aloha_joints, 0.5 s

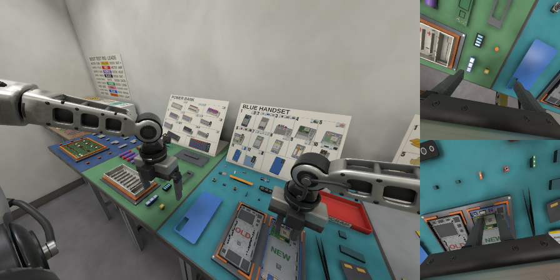R joints 99 16 -108 96 -83 74 -102, 419 -19 26, 0 0 -100, -1 -100 0, 29. L joints -13 115 6 128 105 -69 49, 318 333 84, 0 0 -100, 16 -99 0, 110. Torso joints 318. Base. Camera 119 46 421, 77 45 -46, 50 -87 0
[-0.224, 1.998, 0.105, 2.240, 1.828, -1.212, 0.857, 1.00, 1.729, 0.278, -1.883, 1.673, -1.444, 1.289, -1.773, 0.26, 0.318, 0.000, 0.000, 0.000]

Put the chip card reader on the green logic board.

[-0.226, 2.000, 0.106, 2.241, 1.828, -1.211, 0.858, 1.00, 1.753, 0.317, -1.871, 1.702, -1.428, 1.310, -1.786, 0.26, 0.318, 0.000, 0.000, 0.000]
